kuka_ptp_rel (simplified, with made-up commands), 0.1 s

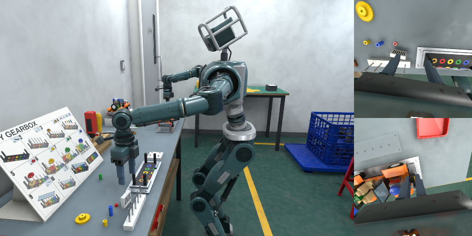R joints 91 70 -98 114 -93 83 -137, 401 -323 906, 0 -1 -100, 1 -100 1, 14. L joints 68 83 -77 69 -89 82 -23, 388 623 883, 0 -1 -100, -16 -99 1, 65. Torso joints 379. Base. Camera 120 1315 1298, 12 -95 -27, -99 -13 -1

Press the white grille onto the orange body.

R: PTP_REL {A1 -0.08, A2 0.00, A3 -0.05, A4 -0.03, A5 -0.07, A6 -0.11, A7 -0.02}
R: GRIP(0.3)
L: PTP_REL {A1 2.52, A2 -1.36, A3 -4.04, A4 -4.34, A5 1.48, A6 -1.16, A7 -3.01}
